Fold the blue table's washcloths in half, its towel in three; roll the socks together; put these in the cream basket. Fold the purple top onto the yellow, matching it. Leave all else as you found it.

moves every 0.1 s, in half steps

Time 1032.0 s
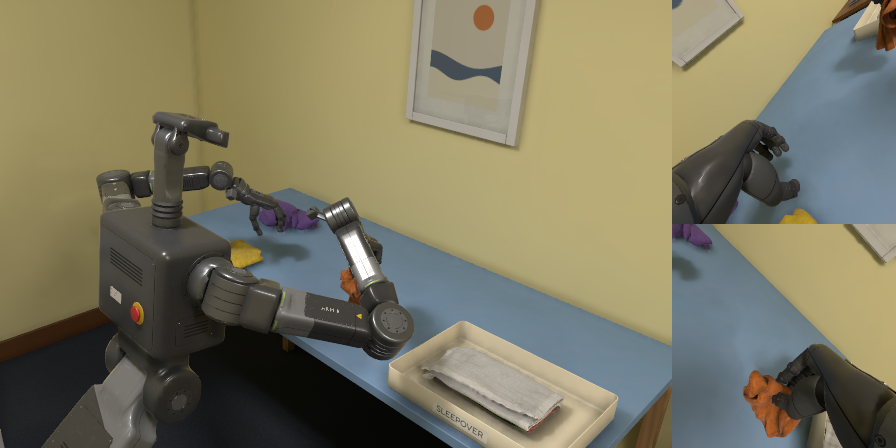C523 R520690616500600500561500579004t515532625i522552626m501551626r488547622l473549609e531681532 L454699698517598503404518481044t515483624i521424625m504424625r487424622l472421610e345663683

R524476458500510500500
R524476458500510500500e508476460
R522476460500510500500e510468454
R512484474
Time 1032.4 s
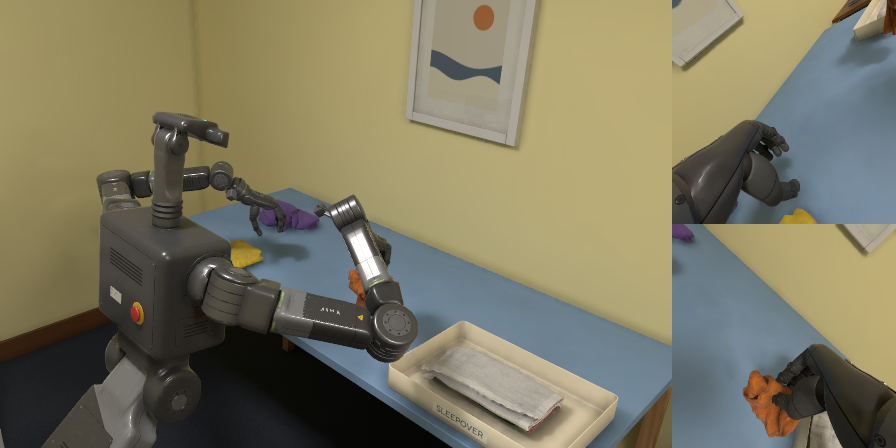C523 R525686608500600500566499575004t515532625i522552626m501551626r488547622l473549609e533676524 L454699698517598503403518481044t515483624i521424625m504424625r487424622l472421610e345664683

R504492488
hold
hold
B500498500
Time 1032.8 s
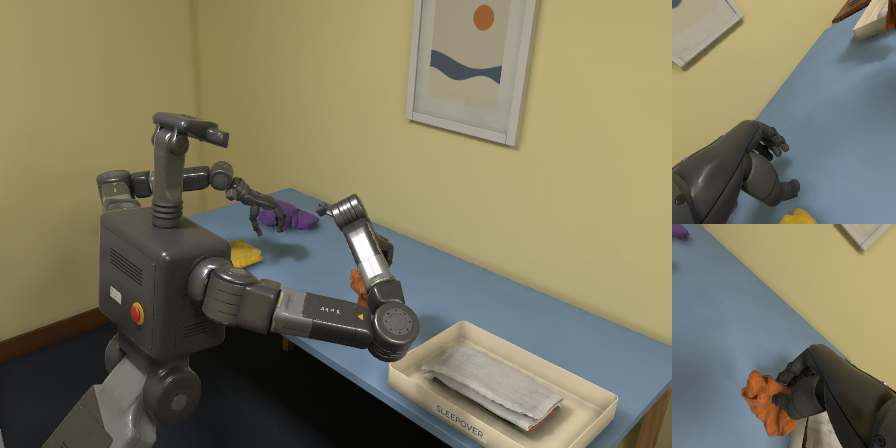C523 R526685607500600500567500574004t514532625i522552626m501551626r488547622l473549609e533675523 L454699698517598503403518481044t515483624i521424625m504424625r487424622l472421610e345664683

B499493500
B498485500
B497477500
B496468500
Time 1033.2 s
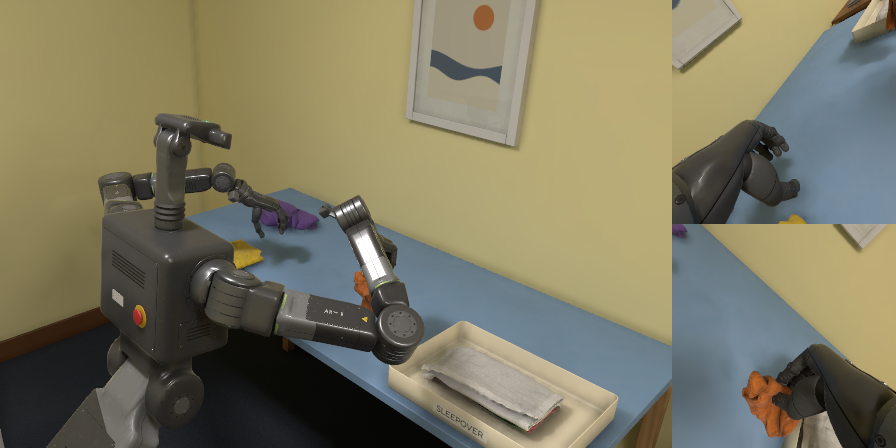C523 R529685602500600500567500574004t514532625i522552626m501551626r488547622l473549609e536675518 L457699693517598503404518481044t515483624i521424625m504424625r487424622l472421610e349664678

B495460500
B495454500
B494449500
B493443500
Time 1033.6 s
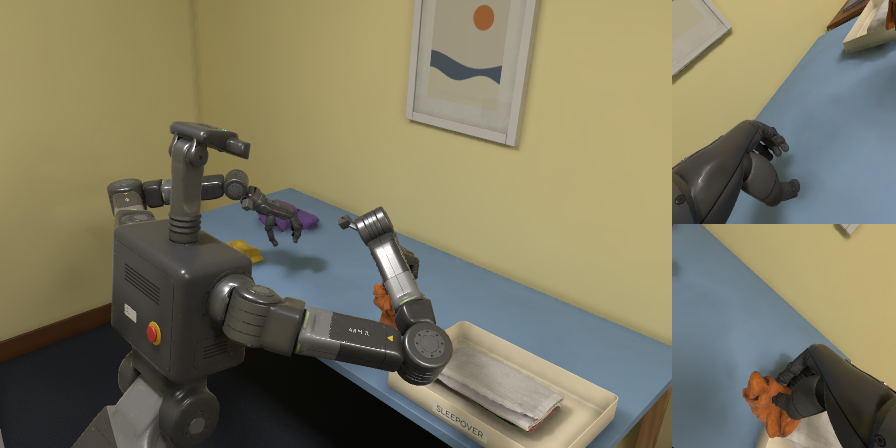C523 R541685586500600500567500574004t514532625i522552626m501551626r488547622l473549609e548675502 L470699677517598503403518481044t515483624i521424625m504424625r487424622l472421610e361664663

B493438501
B492434501
B492432500
B492431500
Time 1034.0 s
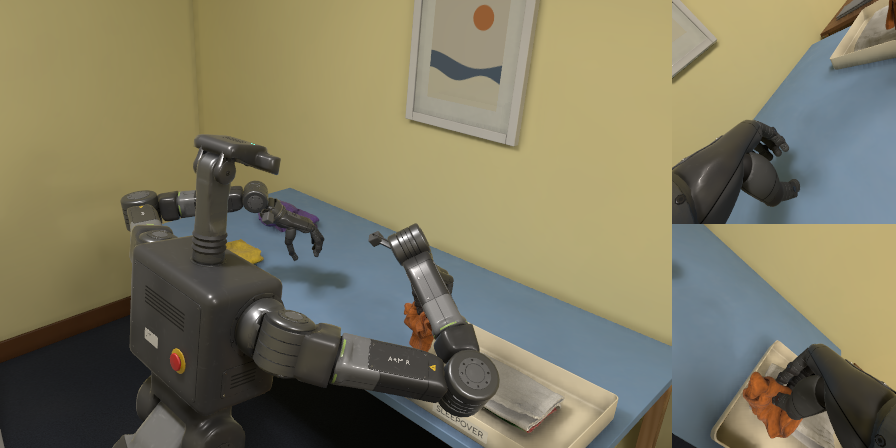C523 R558685564500600500567500574004t514532625i522552626m501551626r488547622l473549609e565675480 L487699654517598503404518481044t515483624i521424625m504424625r487424622l472421610e377664640

B491430500
B491431500
B492432500
B493435500
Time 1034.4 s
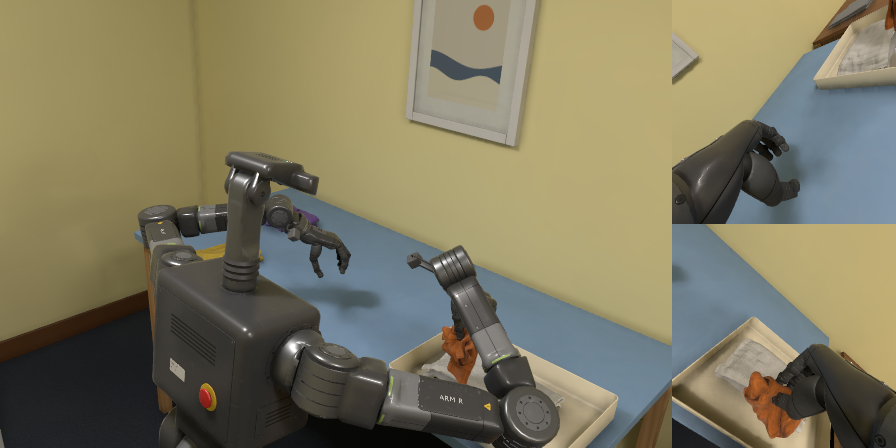C523 R576685539500600500567500574004t514532625i522552626m501551626r488547622l473549609e584675456 L505699630517598504404518480044t515483624i521424625m504424625r487424622l472421610e396664615

B493439500
B493443500
B494448501
B494455501
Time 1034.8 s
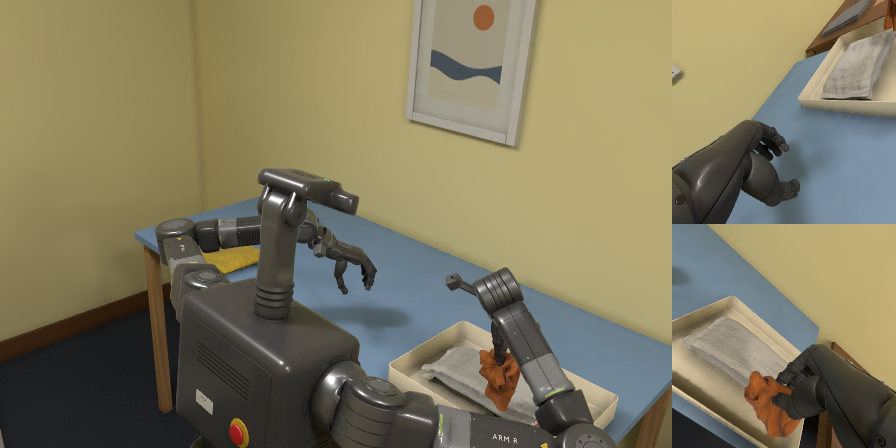C523 R592685519500600500567500575004t514532625i522552626m501551626r488547622l473549609e599675436 L520699609517598504403517480044t515483624i521424625m504424625r487424622l472421610e411664595

B495462500
B496468499
B497476500
B498485500
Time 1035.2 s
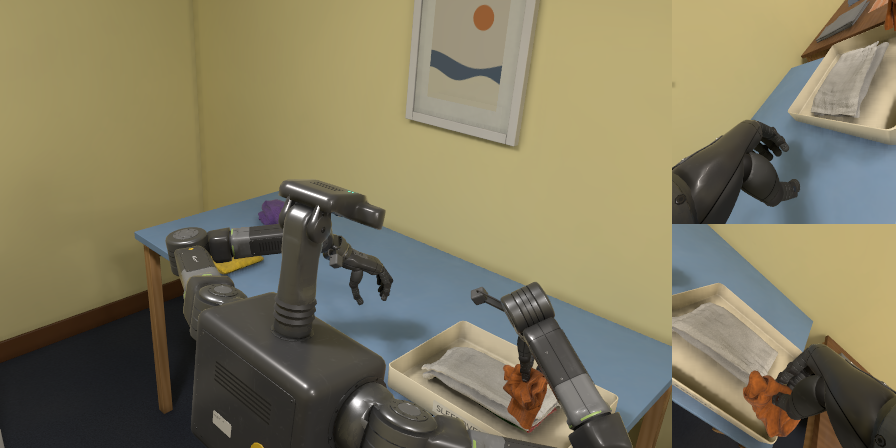C523 R601685507500600500567500575004t514532625i522552626m501551626r488547622l473549609e607675424 L529698598517598504404517480044t515483624i521424625m504424625r487424622l472421610e420664583

B500494500
hold
hold
hold
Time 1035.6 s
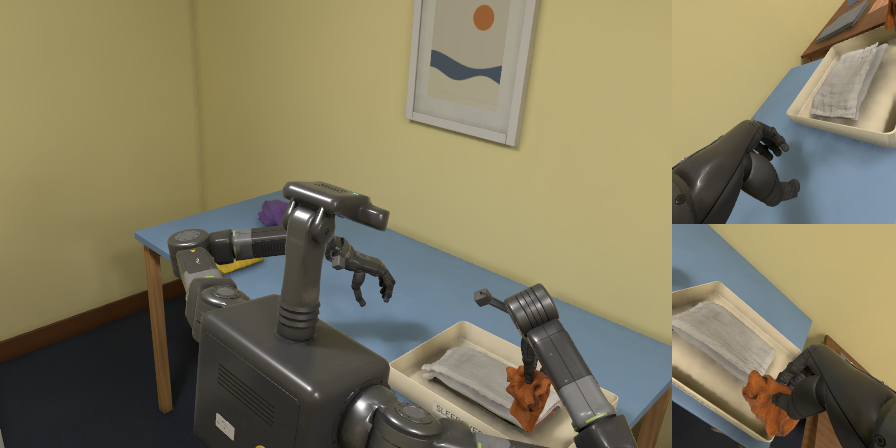C523 R601685507500600500567500575004t514532625i522552626m501551626r488547622l473549609e608675423 L529699597517598503404518480044t515483624i521424625m504424625r487424622l472421610e421664582

hold
hold
hold
hold
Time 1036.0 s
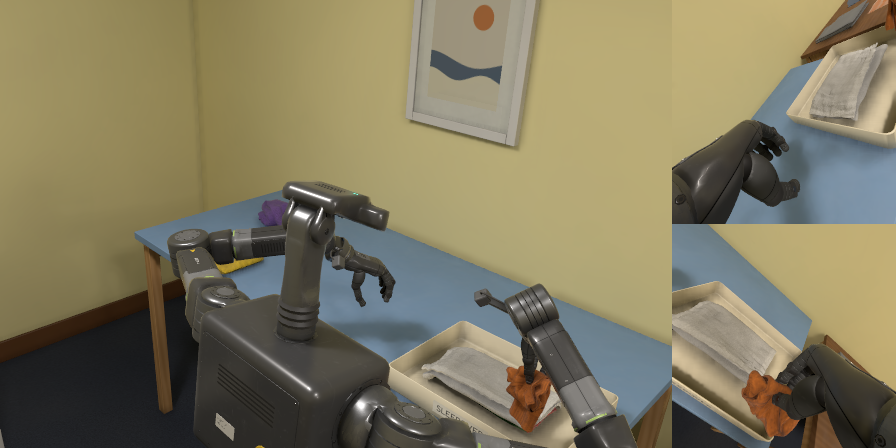C523 R601685506500600500567500575004t514532625i522552626m501551626r488547622l473549609e608675423 L530699597517598503404518480044t515483624i521424625m504424625r487424622l472421610e421664582

hold
hold
hold
hold
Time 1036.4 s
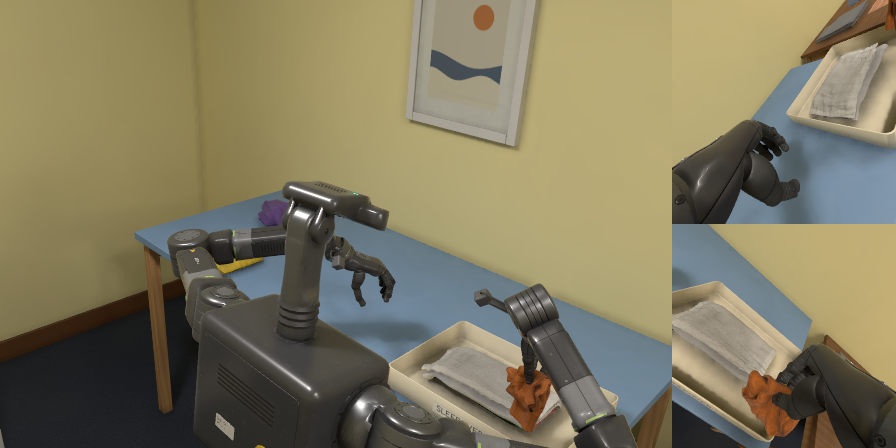C523 R601685506500600500567500575004t514532625i522552626m501551626r488547622l473549609e608675423 L529699597517598503404518480044t515483624i521424625m504424625r487424622l472421610e421664582

hold
hold
hold
hold
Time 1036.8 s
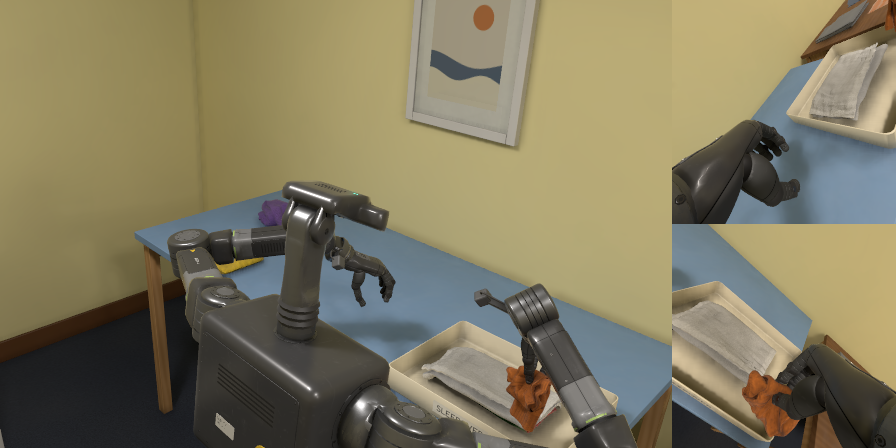C523 R601685506500600500567500575004t514532625i522552626m501551626r488547622l473549609e609675423 L529699597517598503404518480044t515483624i521424625m504424625r487424622l472421610e421664582

hold
hold
hold
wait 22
R490498478
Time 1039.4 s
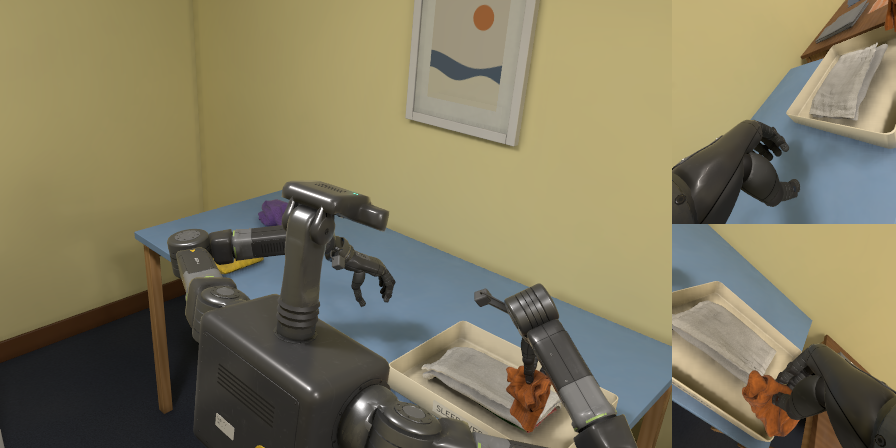C523 R601685506500600500567500575004t514532625i522552626m501551626r488547622l473549609e608675423 L529699597517598503404518480044t515483624i521424625m504424625r487424622l472421610e421664582

R480498456498502502500e500486462
R474500446498504502500e500476450
R474500448498504502500
R476502454
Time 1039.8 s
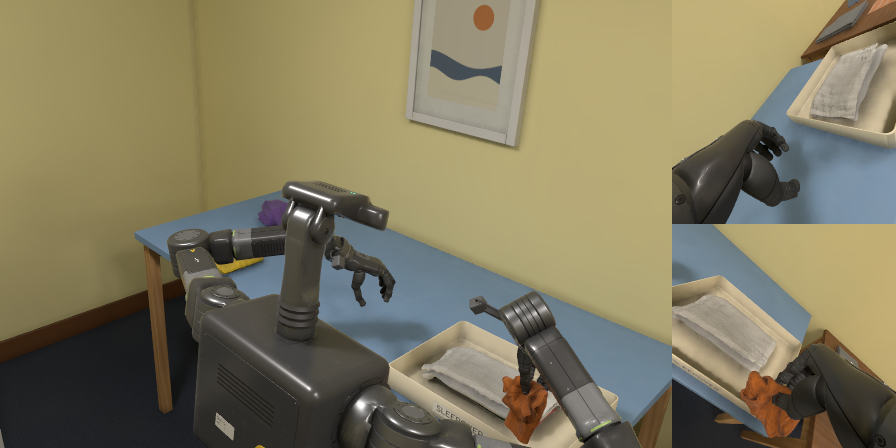C523 R597685497499600499568501573004t514532625i522552626m501551626r488547622l473549609e608672414 L529699597517598503404518480044t515483624i521424625m504424625r487424622l472421610e421664582

R480504460498502502500
R482504464498504502500
R484506466498504502500
R488506472498504502500
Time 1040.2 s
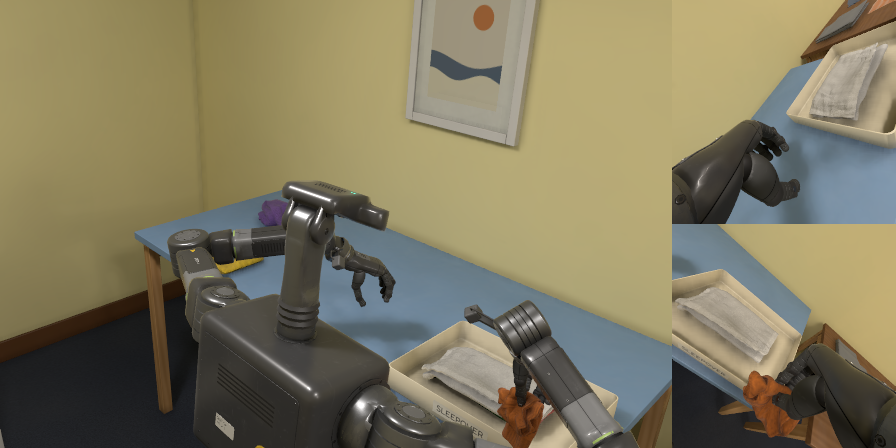C523 R593687490498600498570502572004t514532625i522552626m501551626r488547622l473549609e607671408 L530699597517598503404518480044t515483624i521424625m504424625r487424622l472421610e421664582

R490508478496502502500
R492508486496502502500
R496510490498504504500
R498520494498504504500
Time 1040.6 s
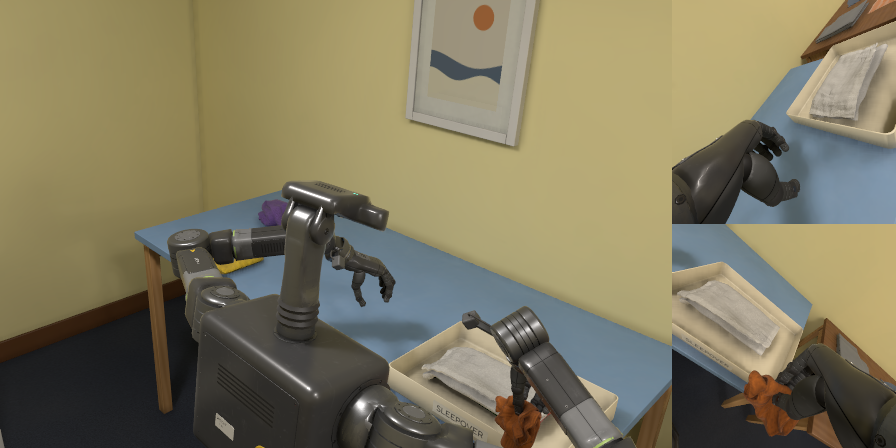C523 R592689487496600496571505570004t514532625i522552626m501551626r488547622l473549609e607672406 L530699597517598503404518480044t515483624i521424625m504424625r487424622l472421610e421664582

R500530498498504502500
R498538500498504502500
R500538500498504502500
R502530500496504502500
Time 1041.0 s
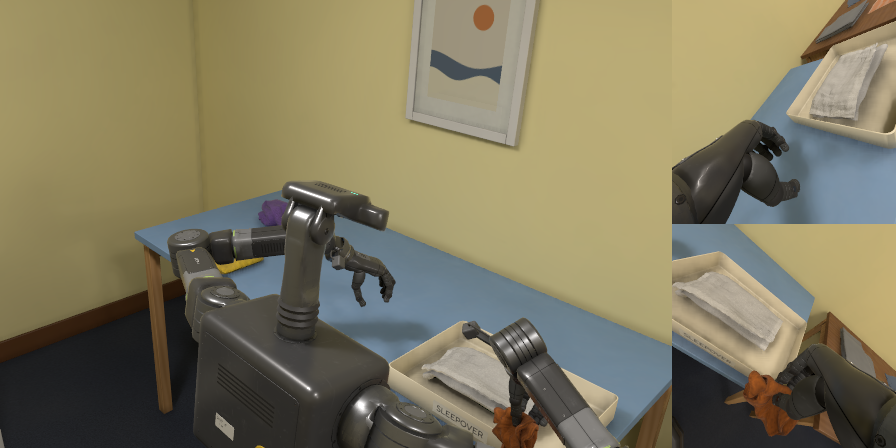C523 R592696487494600495573508568004t514532625i522552626m501551626r488547622l473549609e606674405 L530699597517598503404518480044t515483624i521424625m504424625r487424622l472421610e421664582

R504520502
R510512510496500500500
R518508518494500500500
R526504524494500500500
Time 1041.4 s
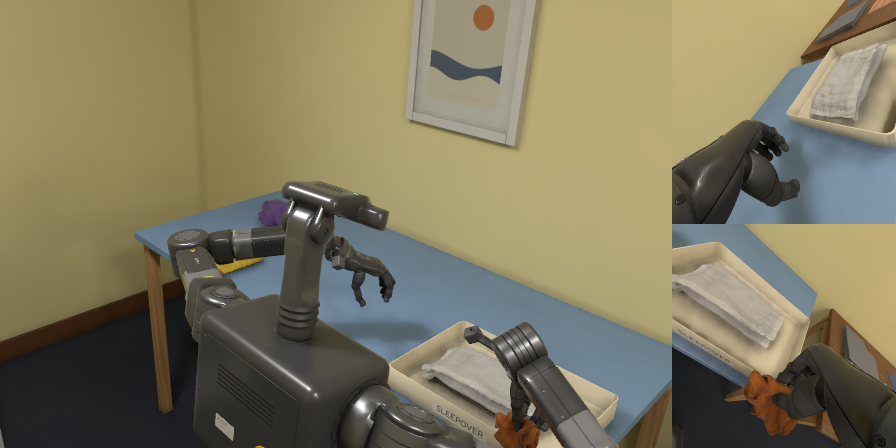C523 R594699489494599492573510567004t514532625i522552626m501551626r488547622l473549609e606676407 L529699597517598503404518480044t515483624i521424625m504424625r487424622l472421610e421664582

R530502528494500500500
R534502530494500498500
R534504530
R530506528496502498500
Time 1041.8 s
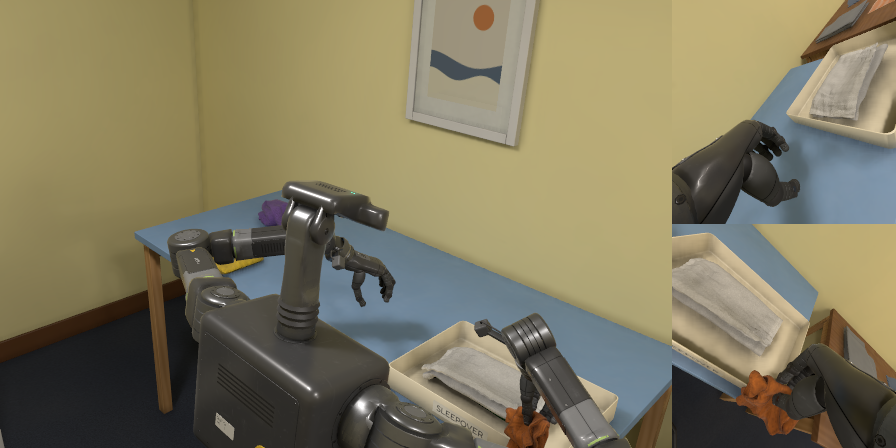C523 R600700494494599488573513567004t514532625i522552626m501551626r488547622l473549609e607677413 L530699597517598503404518480044t515483624i521424625m504424625r487424622l472421610e421664582

R526508526494500500500
R522512522494500500500
R520518518494500500500
R518522516492502500500
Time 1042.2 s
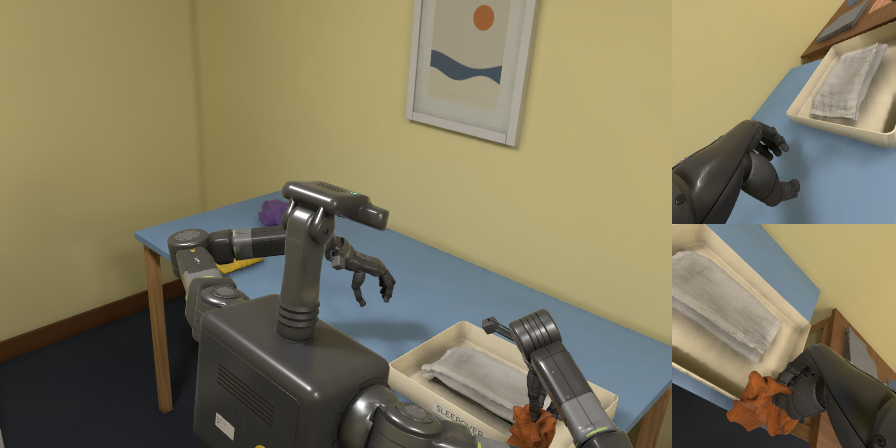C523 R605703500494598483573516566004t514532625i522552626m501551626r488547622l473549609e608677419 L530699597517598503404518480044t515483624i521424625m504424625r487424622l472421610e421664582

R518526516492502500500
R518530516492500498500
R514532514492500500500
R512532510492502500500
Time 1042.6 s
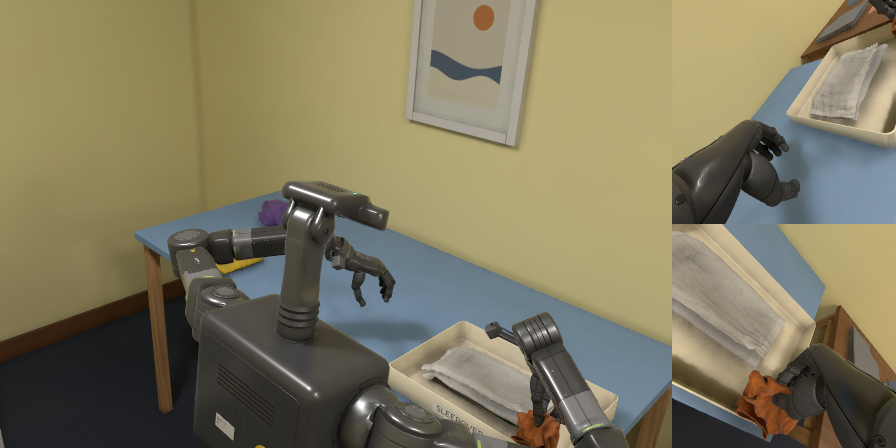C523 R609709503494597477574520565004t514532625i522552626m501551626r488547622l473549609e608679423 L530699597517598503404518480044t515483624i521424625m504424625r487424622l472421610e421664582

R512530510494502502500
R510532508494500502500
R510532508492500502500
R508534508492502502500
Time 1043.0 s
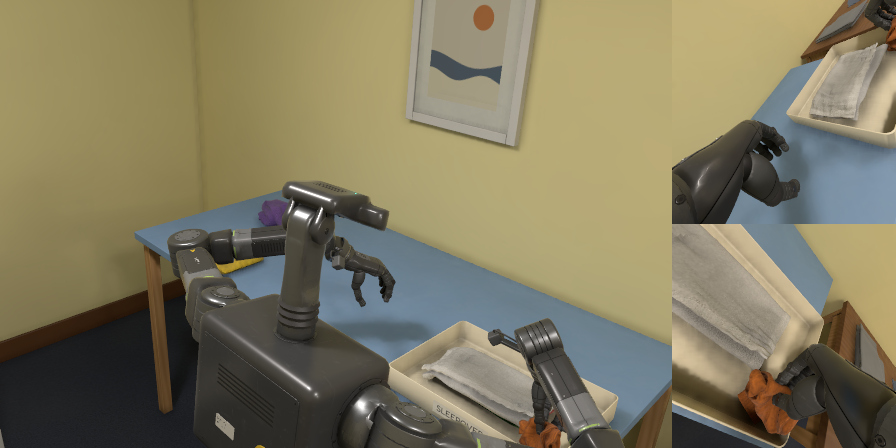C523 R611716505492596472574524563004t514532625i522552626m501551626r488547622l473549609e607681426 L529699597517598503404518480044t515483624i521424625m504424625r487424622l472421610e421664582

R506534506494502502500
R504522502496500502500
hold
hold
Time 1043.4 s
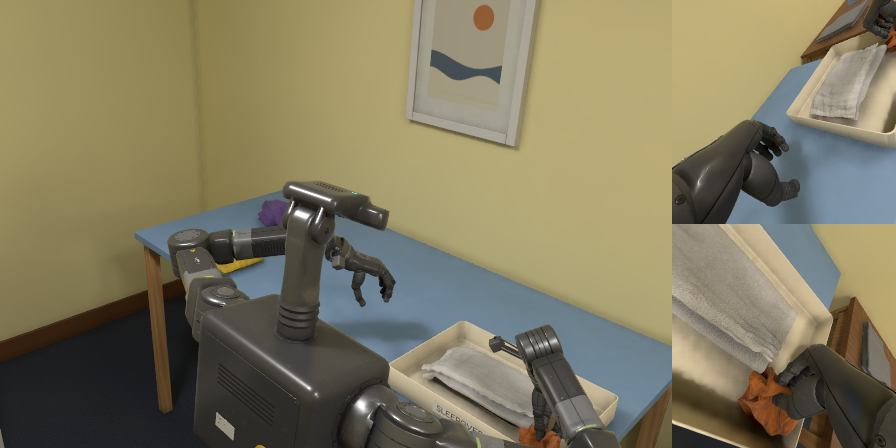C523 R612721506491595469574527562004t514532625i522552626m501551626r488547622l473549609e607683428 L530699597517598503404518480044t515483624i521424625m504424625r487424622l472421610e421664582

hold
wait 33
R494500494502500498500
R490502490506500494500
R490504488508498492500
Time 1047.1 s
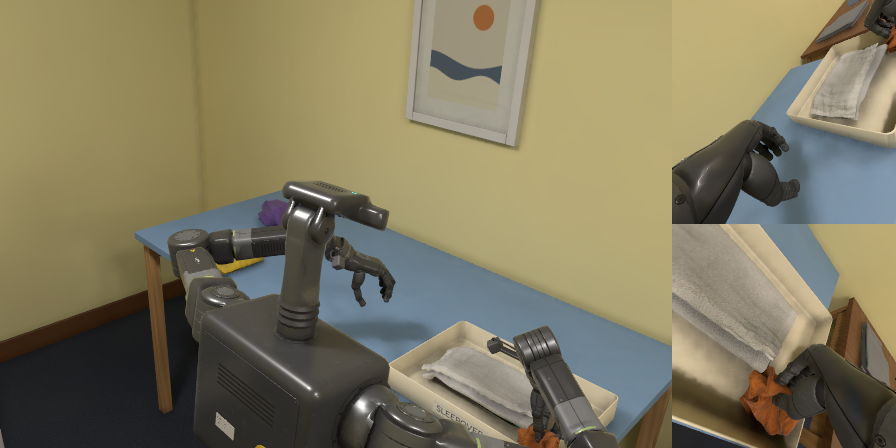C523 R611721505493595471574525562004t514532625i522552626m501551626r488547622l473549609e606683427 L529699597517598503404518480044t515483624i521424625m504424625r487424622l472421610e421664582

R490504490506498492500
R494502492504500496500
hold
hold
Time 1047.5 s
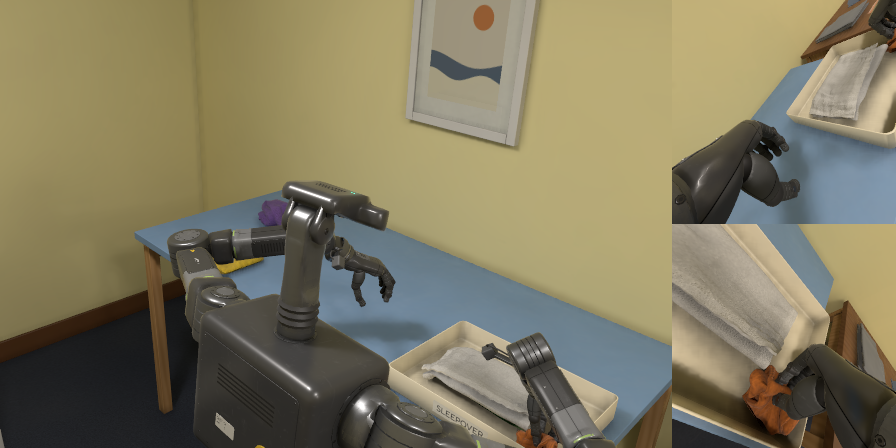C523 R610722504496596474575520563004t514532625i522552626m501551626r488547622l473549609e606684424 L529699597517598503404518480044t515483624i521424625m504424625r487424622l472421610e421664582

hold
Rt505534486i497481492m503490495r500501500l499502500
Rt503519493i498494497m502500498r499511502l498508501
R500498500t501498498i499513500m501515500r499518502l498521501
R502498500t501486500i500523500m501519500r499525500l500525500
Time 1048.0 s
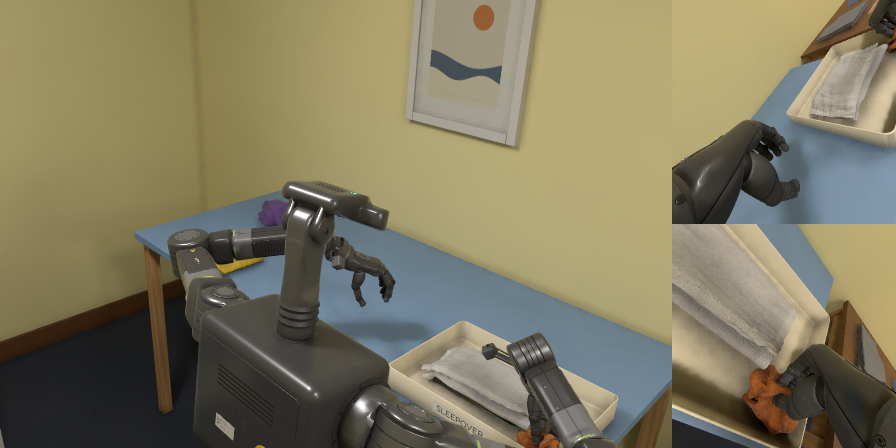C523 R610722504496596474575520563008t514532624i521555627m502556626r487557623l471557610e606684424 L529699597517598503404518480044t515483624i521424625m504424625r487424622l472421610e421664582

Rt501484500i500522498m502516499r501517499l501516499
R500496498t501486500i500516498m502513499l501508499
R500496498t500496500i500505499m501507499r501504499l501505499
hold
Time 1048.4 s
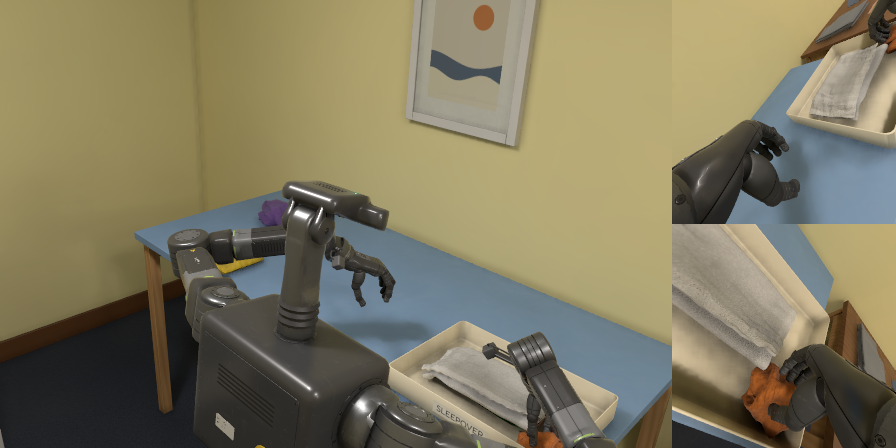C523 R611722504496596474575520563044t515517624i521577625m504575625r488574622l472575609e606683424 L530699597517598503404518480044t515483624i521424625m504424625r487424622l472421610e421664582

Ri500498500
R500498500t500501500r500501500
hold
R500498500500498500500
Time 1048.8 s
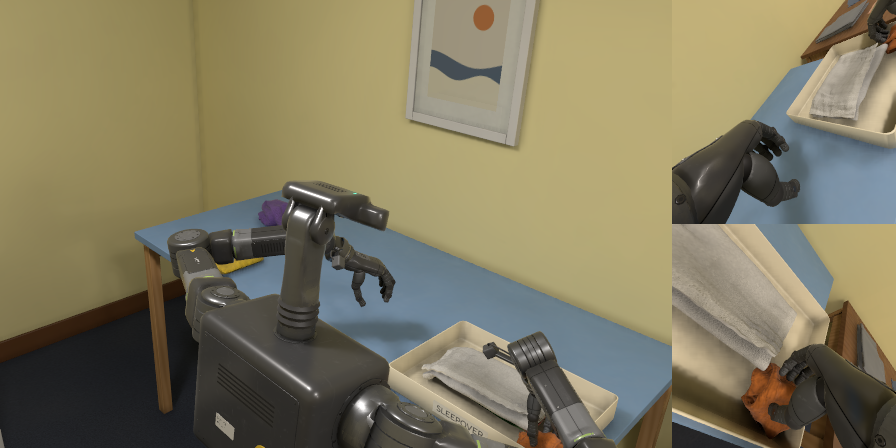C523 R611722505496596474575520563042t515518625i521575625m504575625r488575621l472578609e606683424 L529699597517598503404518480044t515483624i521424625m504424625r487424622l472421610e421664582

hold
hold
R500470496504500500500
R500446496510500500500
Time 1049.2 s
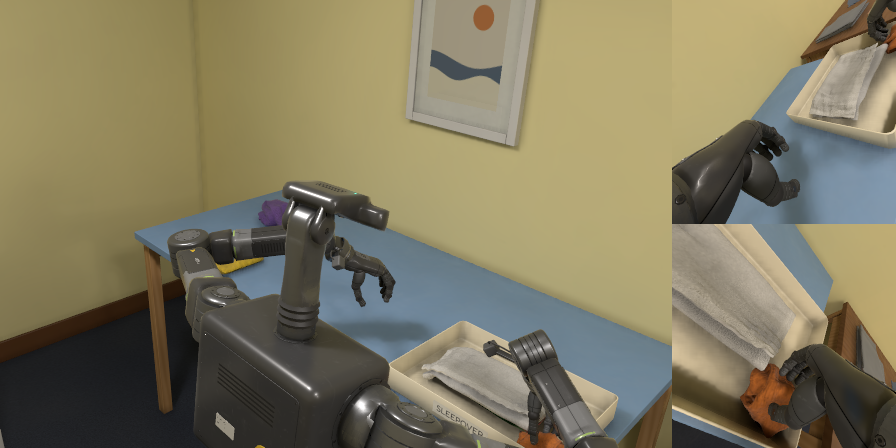C523 R611718505496597475574519564042t515518625i521575625m504575625r488576621l472578609e607683424 L530699597517598503404518480044t515483624i521424625m504424625r487424622l472421610e421664582

R498432498516500500500
R496440498514500500500
R496446502512500500500
R496454506508500500500
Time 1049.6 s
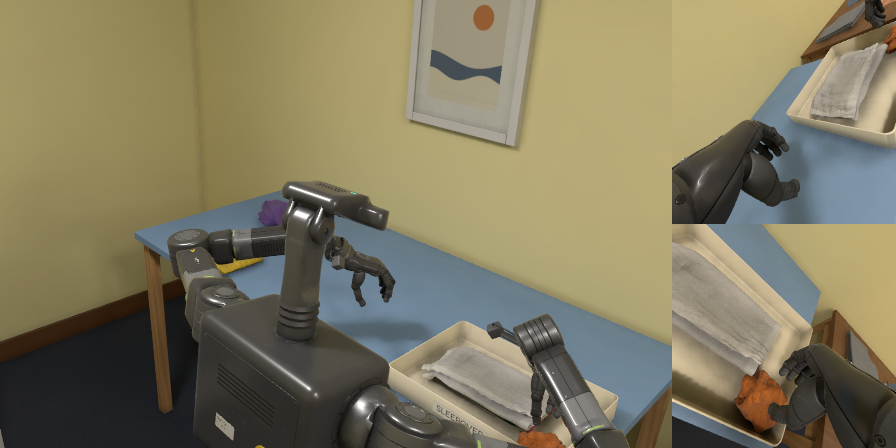C523 R610707505496599484574513566042t515518625i521575625m504575625r488576621l472578609e608679422 L529699597517598503404518480044t515483624i521424625m504424625r487424622l472421610e421664582

R494456510506498500500
R492456516506498498500
R488458522506500498500
R486460526506500498500
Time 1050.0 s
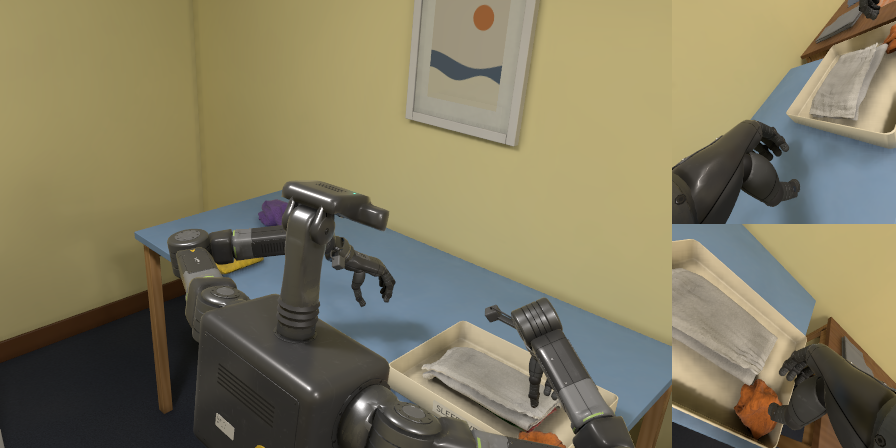C523 R609699509497599488574510567042t515518625i521575625m504575625r488576621l472578609e608676425 L529699597517598503404518480044t515483624i521424625m504424625r487424621l472421610e421664582

R484462530e500494542
R482462536506500500500
R478464542506500500500
R478466546506500498500
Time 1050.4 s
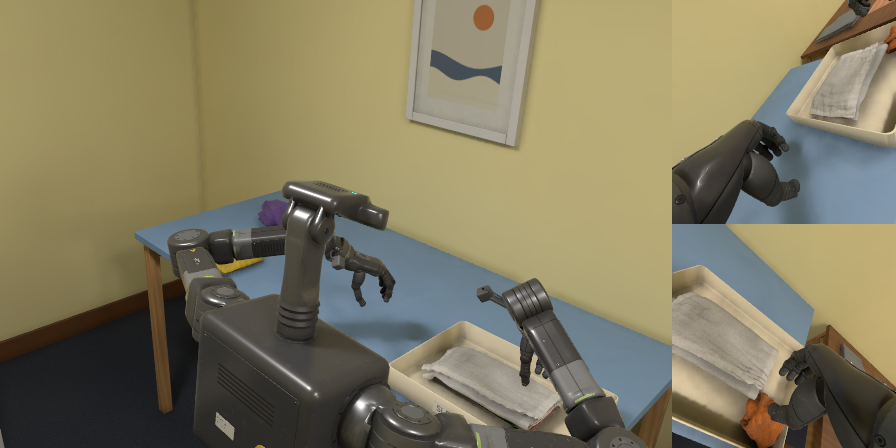C523 R605692517498600492574507567042t515518625i521575625m504575625r488576621l472578609e608674434 L530699597517598503404518480044t515483624i521424625m504424625r487424621l472421610e421664582

R474468550504500498500e498470552
R472470554506500498500e496464554
R472474558506500498500
R470478562506500498500
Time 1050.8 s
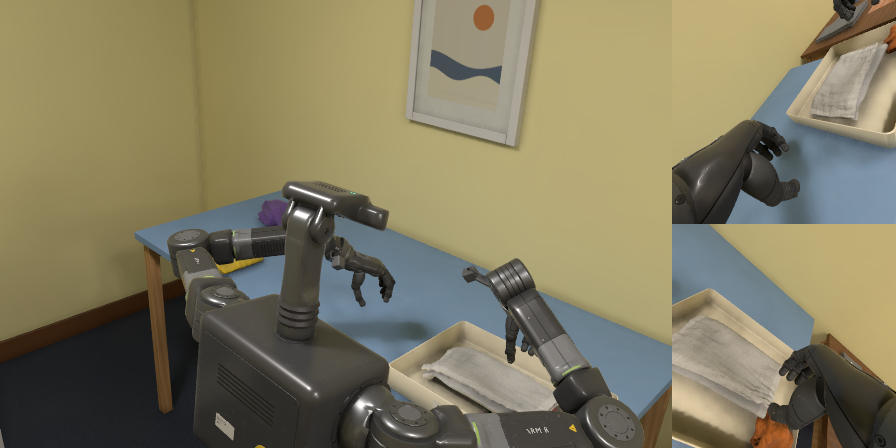C523 R600687529499600495574504567042t515518625i521575625m504575625r488576621l472578609e607669444 L529699597517598503404518480044t515483624i521424625m504424625r487424622l472421610e421664582

R468480568506500498500
R466482572506500498500
R464486576506500498500
R466490572506500498500
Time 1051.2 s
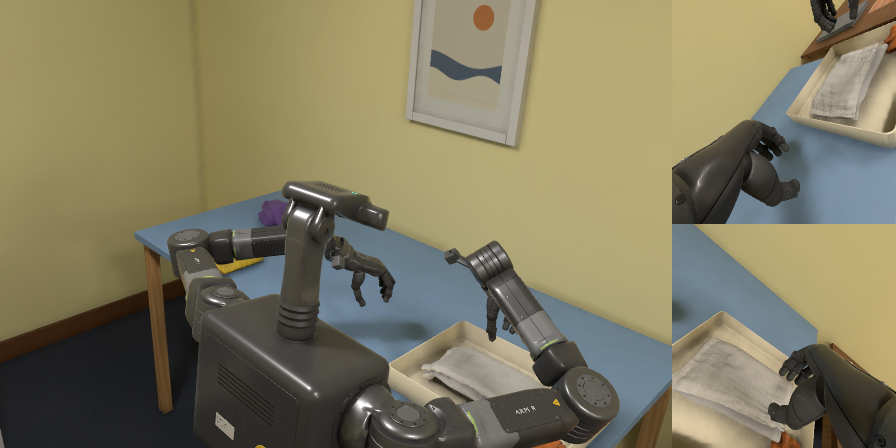C523 R593684544500600498574501567042t515518625i521575625m504575625r488576621l472578609e603665458 L529699597517598503404518480044t515483624i521424625m504424625r487424622l472421610e421664582

R478496546
R490496516
hold
hold
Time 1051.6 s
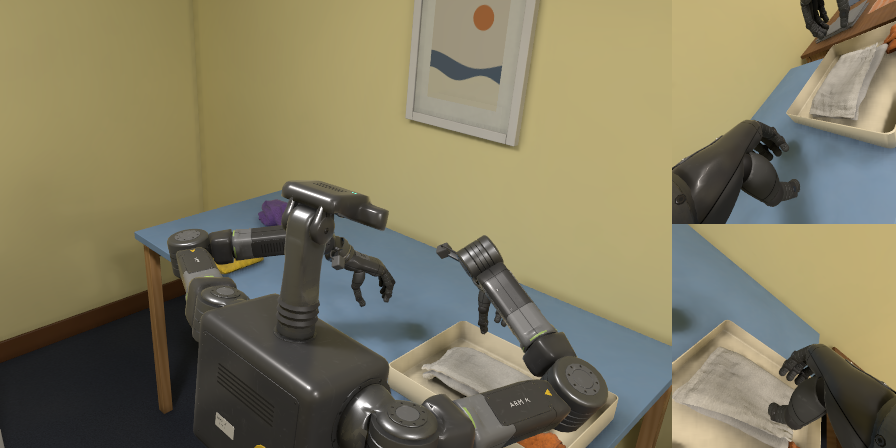C523 R591684549501600499574500567042t515518625i521575625m504575625r488576621l473578609e600664464 L529699597517598503404518480044t515483624i521424625m504424625r487424622l472421610e421664582

hold
hold
hold
B501504500
B503510500
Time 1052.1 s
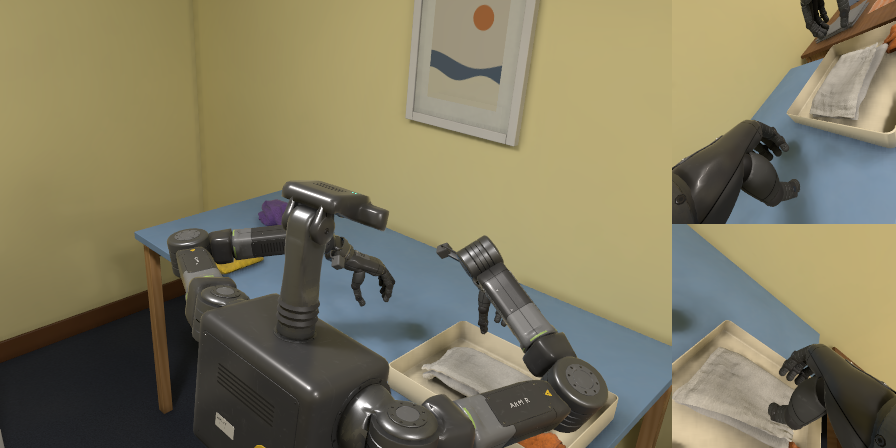C523 R590684549500600500574500567042t515518625i521575625m504575625r488576621l473578609e600664464 L529698598517598504404518480044t515483624i521424625m504424625r487424622l472421610e420664583

B505517500
B508524500
B510530500
B512537500
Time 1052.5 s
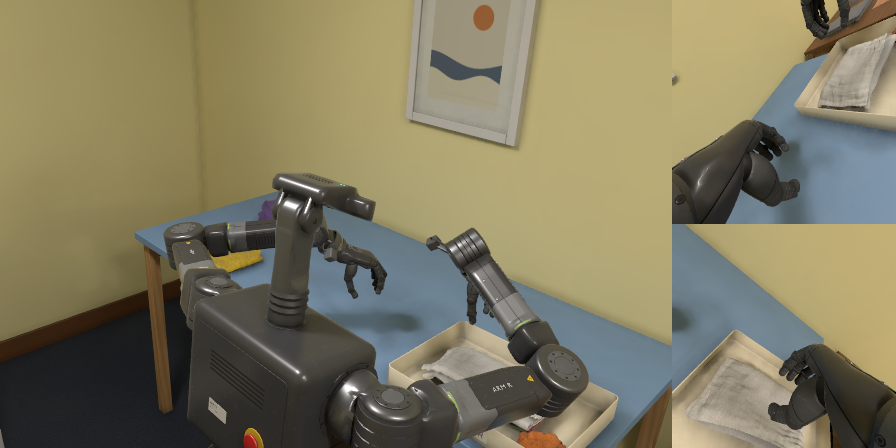C523 R585684560500600500574500567042t515518625i521575625m504575625r488576621l473578609e596664473 L524699608517598504404517480044t515483624i521424625m504424625r487424622l472421610e416664592

B513542500
B514547500
B516551500
B517555500
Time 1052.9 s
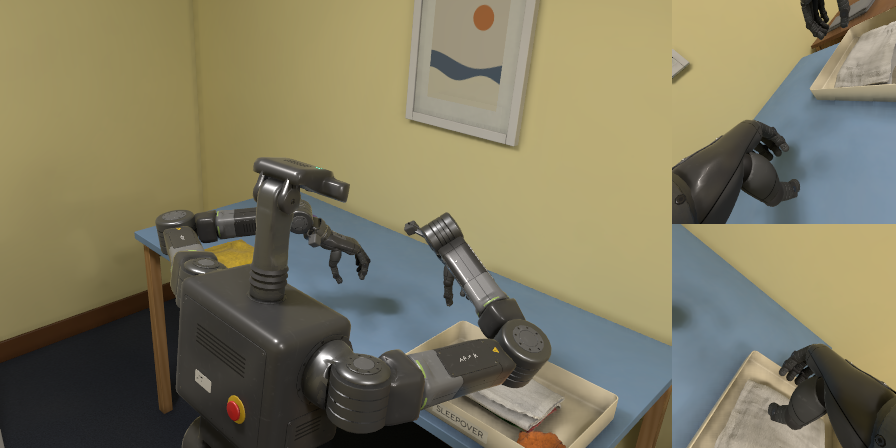C523 R575684580501600500574500567042t515518625i521575625m504575625r488576621l473578609e586664492 L514699628517598504404518480044t515483624i521424625m504424625r487424622l472421610e406664611

B518560500
B519562500
B520564501
B520564501
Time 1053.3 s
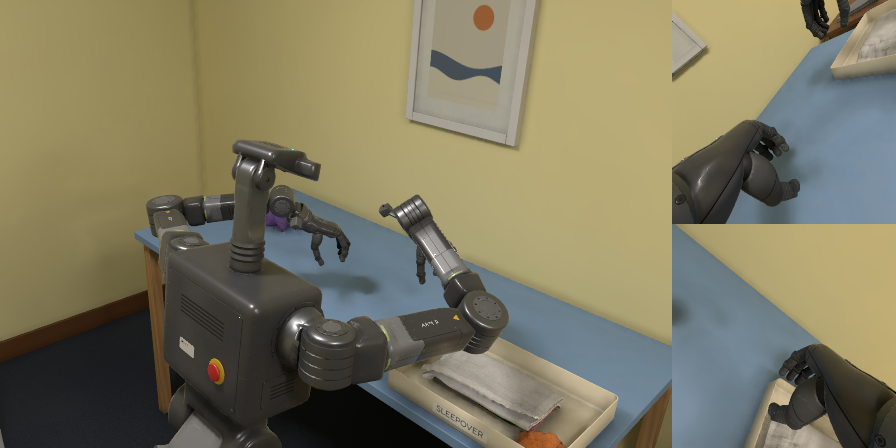C523 R562684606501600499574500567042t515518625i521575625m504575625r488576621l473578609e574664518 L501699654517598503404518480044t515483624i521424625m504424625r487424622l472421610e394664636

B520564500
B521565499
R500498498 B520562500
B519561501
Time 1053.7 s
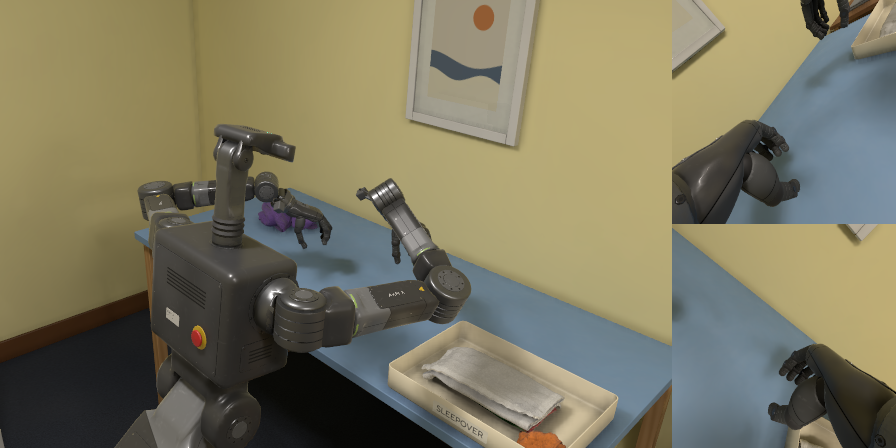C523 R549684632501600499574500567042t515518625i521575625m504575625r488576621l473578609e561664544 L488699681517598503404518480044t515483624i521424625m504424625r487424622l472421610e381664662

B517557500
B517555500
B516550500
B514546500
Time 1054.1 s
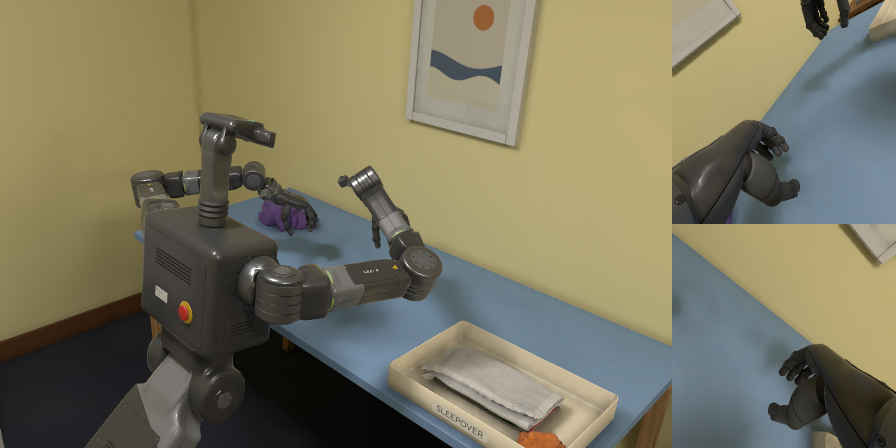C523 R538684654501600499574500567042t515518625i521575625m504575625r488576621l473578609e550664566 L477699702517598503404518480044t515483624i521424625m504424625r487424622l472421610e369664685

B512540500
B511534500
B509528500
B507522500
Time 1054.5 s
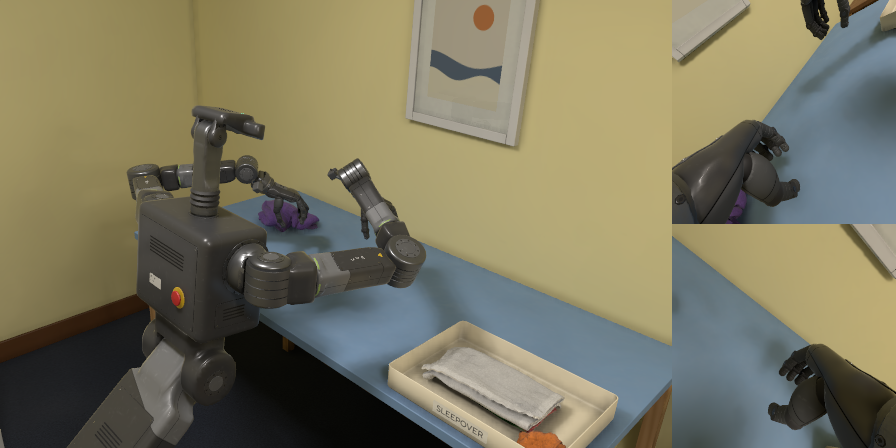C523 R532684667501600499574500567042t515518625i521575625m504575625r488576621l473578609e543664581 L470699716517598503404518480044t515483624i521424625m504424625r487424622l472421610e362664699

B505515500
B502507500
hold
hold
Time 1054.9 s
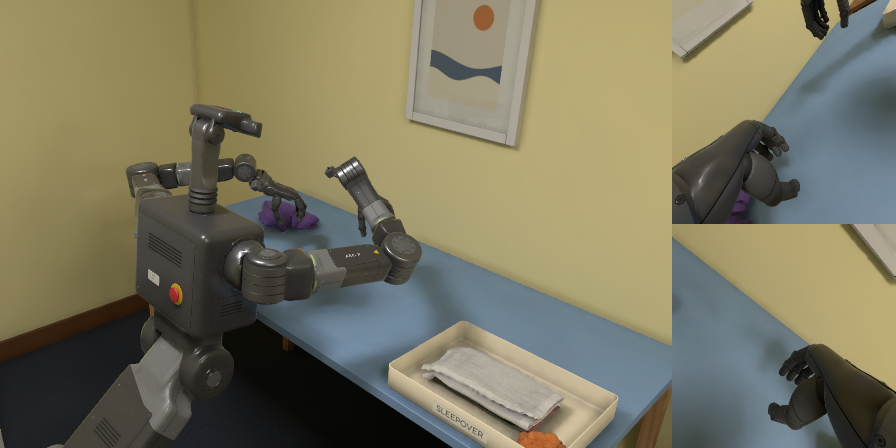C523 R531684670501600500574500567042t515518625i521575625m504575625r488576621l473578609e541664584 L469699718517598503404518480044t515483624i521424625m504424625r487424622l472421610e360664703

hold
hold
hold
hold
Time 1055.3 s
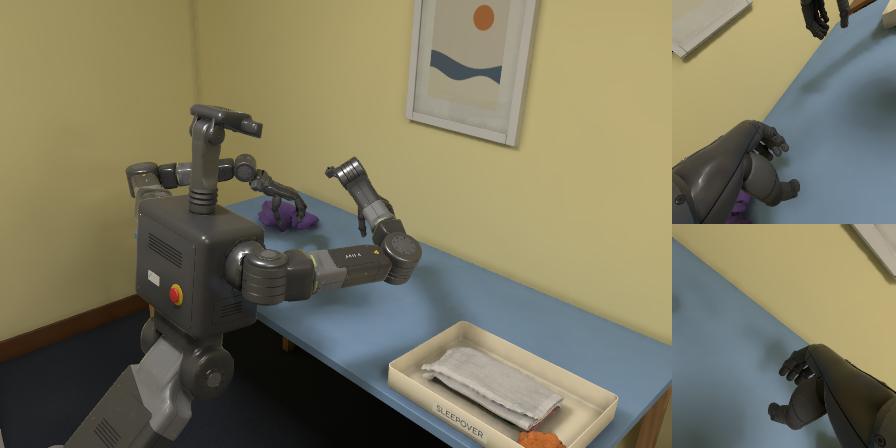C523 R530684670501600499574500567042t515518625i521575625m504575625r488576621l473578609e540664585 L469699718517598503404518480044t515483624i521424625m504424625r487424622l472421610e360664703

hold
hold
L498498526502486500500t500502500i500498500m500499500r500498500l500498500
L496500556502474498500
